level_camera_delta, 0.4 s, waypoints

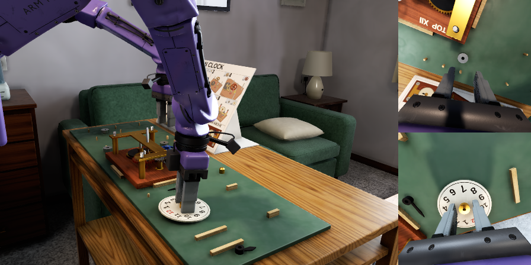R -21 354 636, -8 100 -3, 32 0 -95, 34. L -98 293 1053, 0 100 -1, -70 0 72, 40. Base. Camera 1179, 1 30 95, 100 -3 0

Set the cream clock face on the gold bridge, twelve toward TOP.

R500500500500500500500 L500500500 B500500500
